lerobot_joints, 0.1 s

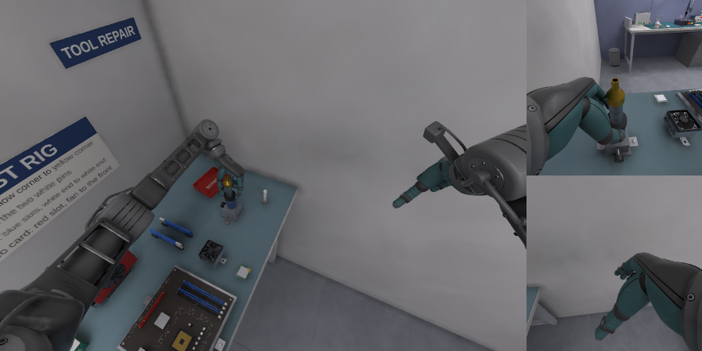R joints 83 22 -63 86 -126 91 -104, 639 -38 1162, -1 29 -96, 96 -26 -9, 96, tips 15 -12 123, 21 106 124, 4 106 125, -13 107 122. L joints 46 42 -22 51 90 -108 -59, 520 409 920, -46 -21 -86, -41 91 0, 21, tips 15 -21 124, 15 -71 125, 6 -43 72, -10 -40 64. Torso joints 363. Base. Camera 224 47 1526, 54 40 -75, 60 -80 0
{"right_j1.pos": 83.2, "right_j2.pos": 22.3, "right_j3.pos": -62.5, "right_j4.pos": 86.0, "right_j5.pos": -125.9, "right_j6.pos": 91.3, "right_j7.pos": -104.3, "right_grip.pos": 100, "right_thumb_x.pos": 14.9, "right_thumb_y.pos": -12.0, "right_thumb_z.pos": 123.1, "right_index_x.pos": 21.1, "right_index_y.pos": 105.7, "right_index_z.pos": 124.2, "right_middle_x.pos": 3.9, "right_middle_y.pos": 106.3, "right_middle_z.pos": 125.3, "right_ring_x.pos": -12.5, "right_ring_y.pos": 106.7, "right_ring_z.pos": 121.6, "left_j1.pos": 45.9, "left_j2.pos": 42.0, "left_j3.pos": -22.2, "left_j4.pos": 50.8, "left_j5.pos": 89.7, "left_j6.pos": -107.7, "left_j7.pos": -58.5, "left_grip.pos": 22, "left_thumb_x.pos": 14.9, "left_thumb_y.pos": -21.2, "left_thumb_z.pos": 124.3, "left_index_x.pos": 15.1, "left_index_y.pos": -70.9, "left_index_z.pos": 125.4, "left_middle_x.pos": 5.9, "left_middle_y.pos": -43.3, "left_middle_z.pos": 72.2, "left_ring_x.pos": -10.0, "left_ring_y.pos": -40.3, "left_ring_z.pos": 64.1, "t1.pos": 363.4, "forward.pos": 0.0, "left.pos": 0.0, "turn_left.pos": 0.0}

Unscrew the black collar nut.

{"right_j1.pos": 83.2, "right_j2.pos": 22.3, "right_j3.pos": -62.5, "right_j4.pos": 86.1, "right_j5.pos": -125.9, "right_j6.pos": 91.3, "right_j7.pos": -104.3, "right_grip.pos": 100, "right_thumb_x.pos": 14.9, "right_thumb_y.pos": -12.0, "right_thumb_z.pos": 123.1, "right_index_x.pos": 21.1, "right_index_y.pos": 105.6, "right_index_z.pos": 124.3, "right_middle_x.pos": 3.9, "right_middle_y.pos": 106.3, "right_middle_z.pos": 125.3, "right_ring_x.pos": -12.6, "right_ring_y.pos": 106.7, "right_ring_z.pos": 121.6, "left_j1.pos": 29.2, "left_j2.pos": 47.3, "left_j3.pos": -9.8, "left_j4.pos": 68.7, "left_j5.pos": 92.3, "left_j6.pos": -92.4, "left_j7.pos": -37.1, "left_grip.pos": 6, "left_thumb_x.pos": 15.7, "left_thumb_y.pos": -33.6, "left_thumb_z.pos": 121.7, "left_index_x.pos": 16.4, "left_index_y.pos": -58.1, "left_index_z.pos": 122.7, "left_middle_x.pos": 6.0, "left_middle_y.pos": -43.3, "left_middle_z.pos": 69.3, "left_ring_x.pos": -10.0, "left_ring_y.pos": -40.2, "left_ring_z.pos": 61.2, "t1.pos": 363.9, "forward.pos": 0.0, "left.pos": 0.0, "turn_left.pos": 0.0}
